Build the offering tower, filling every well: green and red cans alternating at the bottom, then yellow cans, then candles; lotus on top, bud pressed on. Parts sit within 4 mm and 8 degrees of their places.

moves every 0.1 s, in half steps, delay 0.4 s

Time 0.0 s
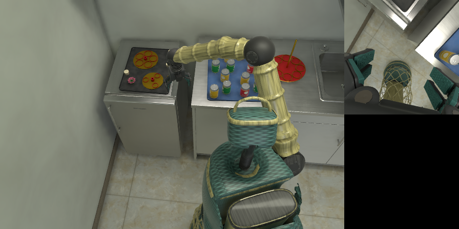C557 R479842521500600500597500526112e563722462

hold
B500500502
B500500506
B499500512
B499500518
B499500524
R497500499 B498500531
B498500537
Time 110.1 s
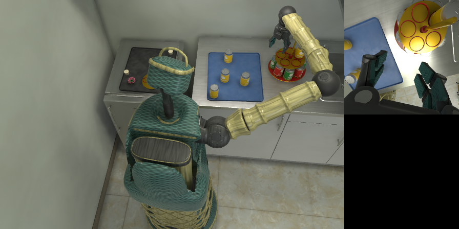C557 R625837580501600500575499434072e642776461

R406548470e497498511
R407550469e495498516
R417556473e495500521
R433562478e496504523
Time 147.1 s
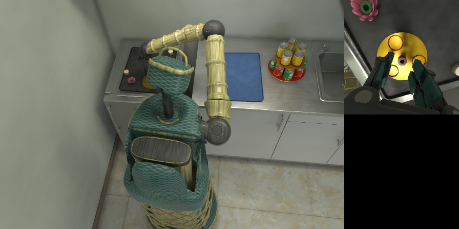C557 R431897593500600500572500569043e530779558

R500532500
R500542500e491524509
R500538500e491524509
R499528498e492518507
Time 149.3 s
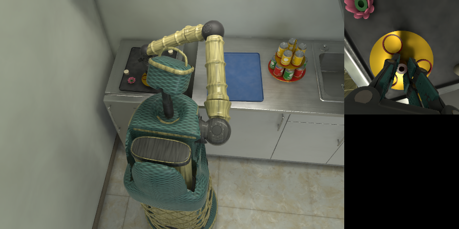C557 R431897593500600500572500569019e530779558

R603450500499496498500e595472466
R607460500499494498500e597480465
R609466499499492498500e598486462
R612466500499492498500e598488458
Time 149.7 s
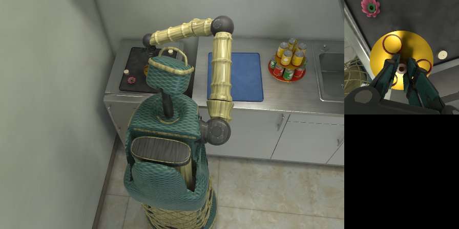C557 R441877593500600501572500569019e542768551

R612468500499492498500e597492456
R609468499498492501500e593496453
R609468499500492500500e591498450
R609468499499492498500e586500448
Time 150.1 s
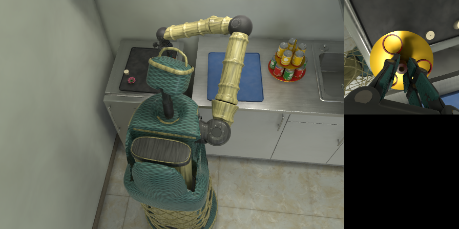C557 R463868593500600500569500573019e563763543

R609468499499492498500e582502446
R609468499499492498500e580504442
R612468500499492498500e577506441
R610468501499492498500e575508441
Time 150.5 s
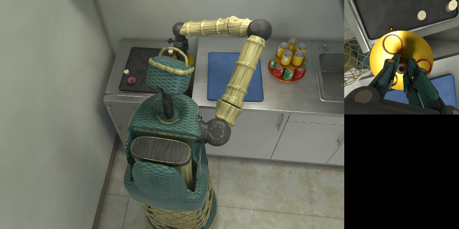C557 R487861593499600500564500577019e584762533

R610468501499492498500e569510439
R609468499500492500500e563514440
R609468499500492500500e562514438
R609468499499492498500e557516441
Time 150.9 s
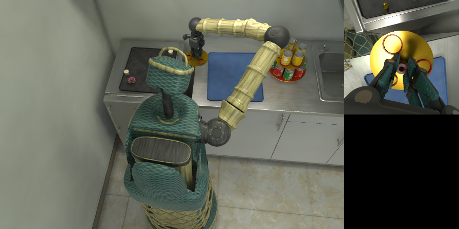C557 R511854593500600500560500580019e601763520

R608468502499492498500e551518444
R608468502499492498500e547518444
R609466499499492498500e543516445
R609468499499492498500e540516448
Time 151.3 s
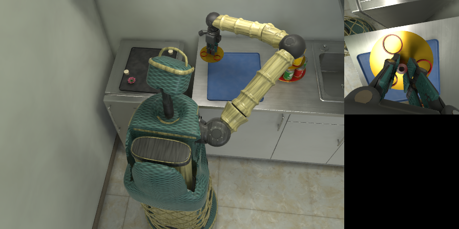C557 R534847593499600500554500584019e616766507

R609468499501492497500e537518450
R608468502501492497500e533518452
R610468501499492498500e529518457
R609468499500492500500e526516460
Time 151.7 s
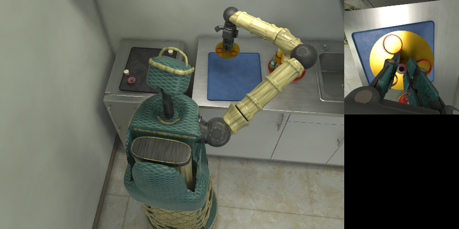C557 R558840593499600500549500587019e627770494

R607468500500492500500e522514465
R607466500499492498500e518512470
R607466500499492498500e515512473
R607466500501492497500e513512479
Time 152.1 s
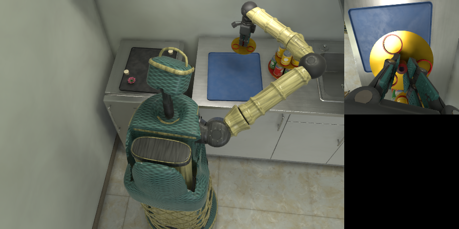C557 R582833593500600500544500590019e634774484

R610466501501492497500e511510483
R610468501501492497500e508508486
R607468500499492498500e504504491
R607468500499494498500e502502495
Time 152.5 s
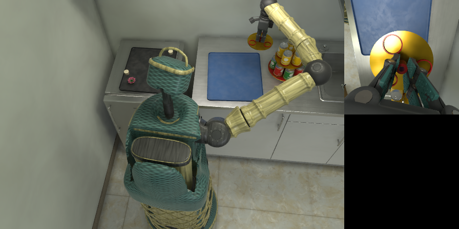C557 R605826592499600500538501592019e638777477

R607472500501496497500e501504502
R603480500501496497500e500504504
R584500499e503508505
R560520501
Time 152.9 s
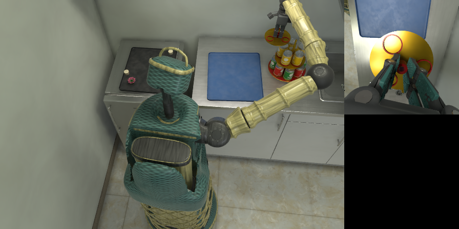C557 R629819592499600500532500595019e640779474

R535540501
R513546499
R500530500
hold
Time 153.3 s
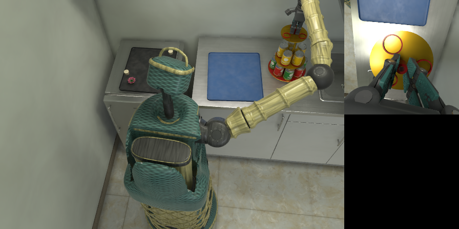C557 R650816592499600500530500595019e641780474

R496496500
hold
hold
hold
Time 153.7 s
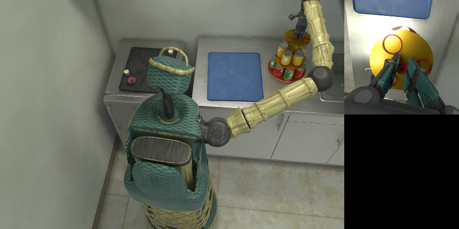C557 R655824592500600500530500595019e642783474

hold
hold
hold
R496508497
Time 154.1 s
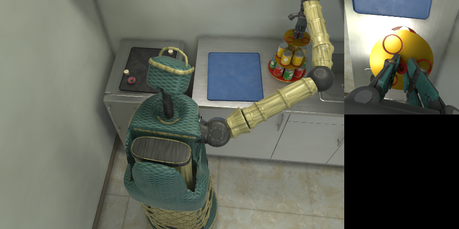C557 R655824592500600500530500595019e642783474

R498518496
R499518498
R500514500
R497512499
R497510499
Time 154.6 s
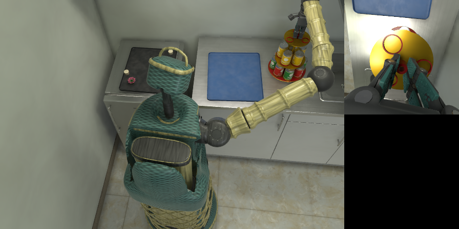C557 R655824592500600500530500595019e642784473

R497506499
hold
hold
hold
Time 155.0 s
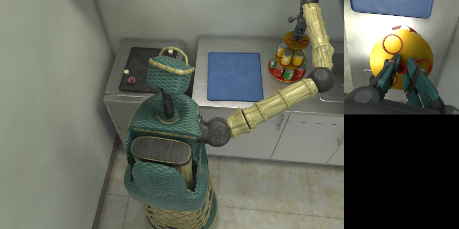C557 R655829592500600500530500595019e643785473

hold
R499520498e505514502
R500544500e508522498
R500554500e508520498
R497548499e508518498
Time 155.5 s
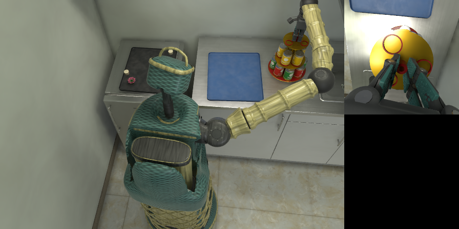C557 R655830592500600500530500595019e643785473

R496534497
R497522499
R497508499
R497502499500500500523
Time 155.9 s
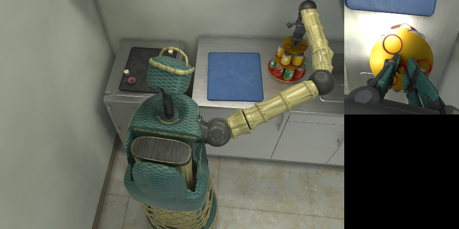C557 R655839592500600500530500595019e644789472

hold
hold
hold
R498494501
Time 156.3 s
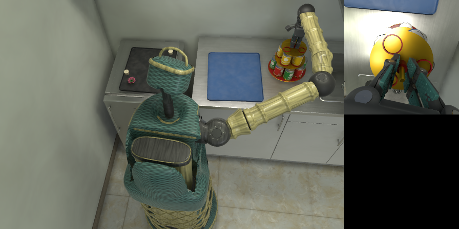C557 R655843592500600500530500595019e645791472

R498470501
R496442500
R493418499
R487412501e487472509
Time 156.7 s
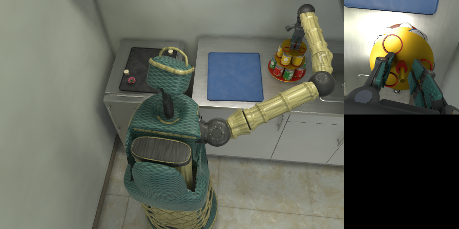C557 R655843592500600500530500595042e645791472

R467426507
R446452509500502500500
R419482515500504500500
R400504517499504498500e489488517
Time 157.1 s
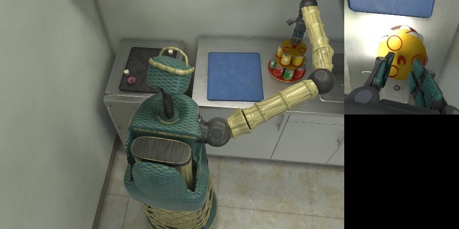C557 R655830592500600500530500595042e644786472

R392522519499506498500e491494521
R394534519498510501500e491496521
R393538518499512503500e488494525
R393538518501512502500e486494528
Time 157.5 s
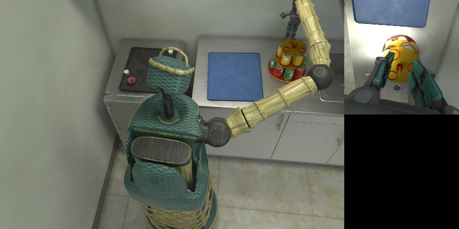C557 R641822594500600500532500595042e641781474

R393536518501514502500e484492529
R393538518501514502500e481490536
R396538518501514502500e478490539
R393540518500514500514e474490544
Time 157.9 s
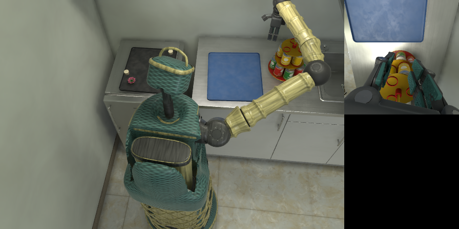C557 R621829598501600500537500593042e639780479

R395538517500512500500e471490548
R393538518501512502500e470490549
R393538518501514502500e466490551
R396538518501514502500e463492553
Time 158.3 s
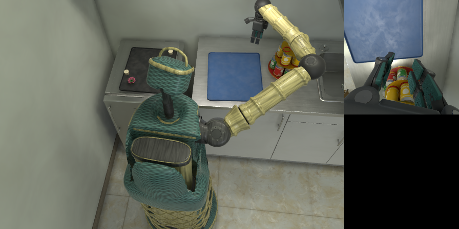C557 R596838603501600500548500588042e634777487

R396536518501514502500e460494556
R396536518501514502500e457494558
R396538518501512502500e452492558
R395538517500512500500e448494558
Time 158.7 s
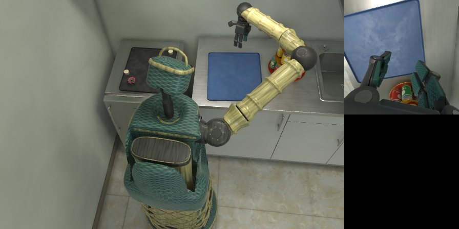C557 R576845606501600500555500583056e627775498

R395538517500514500500e444496560
R396536518501514502500e442498560
R396536518501514502500e439500559
R396538518501512502500e434502559
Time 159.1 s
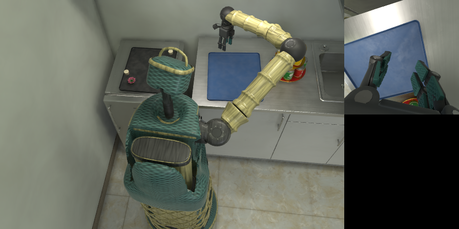C557 R551855610500600500564500577056e618773511

R396538518500512500500e432504558
R396538518502514499500e429508557
R396538518503514501500e427508554
R396536518501514502500e424510553
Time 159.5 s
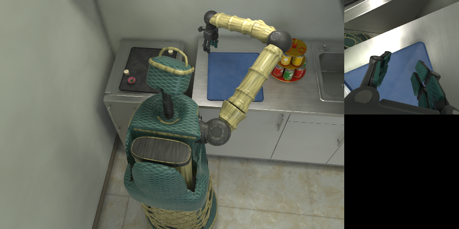C557 R531862614500600499571500570056e604772524

R398538517501512502500e421512551
R396538518501512502500e418518550
R396538518502514499500e416520546
R396538518502512499500e412522544
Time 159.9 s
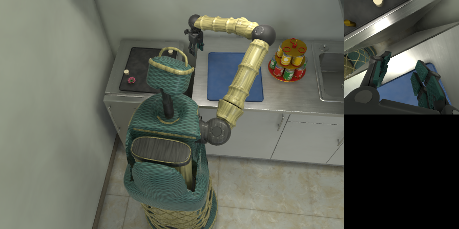C557 R505871618500600500579500562056e588773537

R396538518503510501500e415526540
R398540517501508502500e417530536
R410546515501506502500e422532532
R429554512503504501500e435534527
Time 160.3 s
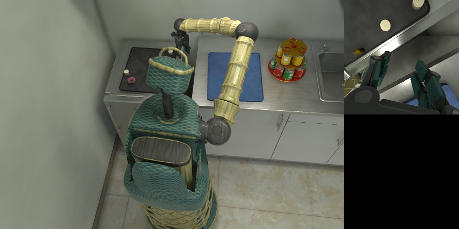C557 R483880622501600499584500553056e570777548

R456558508e457536521
R482554505e479534516
R499534503
hold
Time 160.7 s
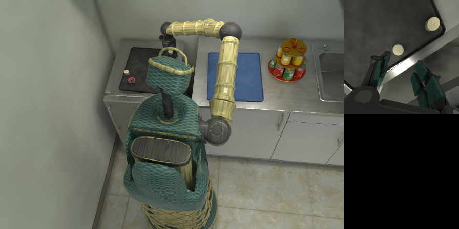C557 R462890626500600499587500549056e551784557

R502500499500500500500
R499498498
R500502500
R500514500
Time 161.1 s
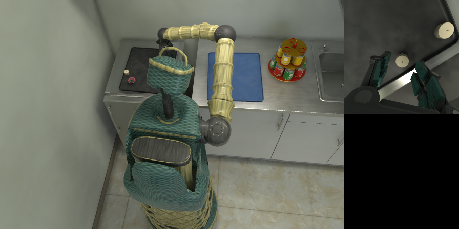C557 R458899627500600500588500548056e545790560

R500526500
R500532500
R500532500
R500524500
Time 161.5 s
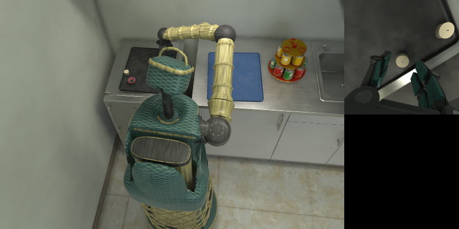C557 R458899627500600500588500548056e545790560

R500514500500500500460
R500508500500500500460
R500506500500500500460
R500504500500500500462
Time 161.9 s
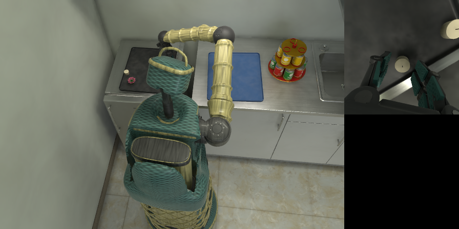C557 R458906627500600500588500548056e544793561

R500502500
hold
hold
hold
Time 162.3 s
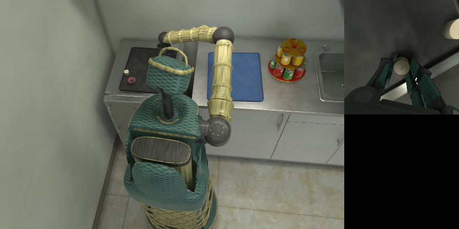C557 R458908627500600500588500548031e543794562

hold
R500476500e509490495
R504448500e515474490
R519424494e529456482
R536414487e546448475
R561418482e564444467
R581432476e577450462
R596448472e587458459
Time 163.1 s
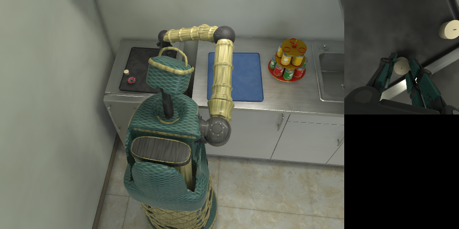C557 R459904627500600500588500548031e545792561

R602458469e590464455
R604466470e590472453
R604470470e588476449
R606470469e586478446
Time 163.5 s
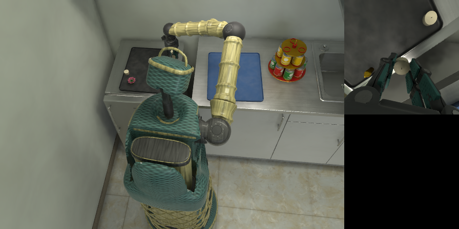C557 R471886623500600501588500548031e558780554

R606468469e585480442
R606468469e584484440
R606470469e582488437
R606472469e578490434
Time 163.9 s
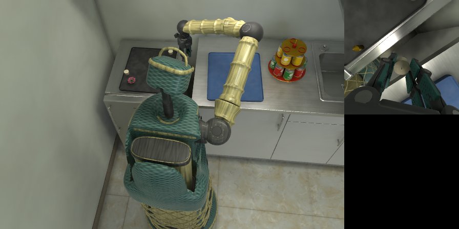C557 R493878617500600501587500548031e577774543

R604470470e575494433
R604468470e572494431
R605470467e570498427
R606470469e567502427
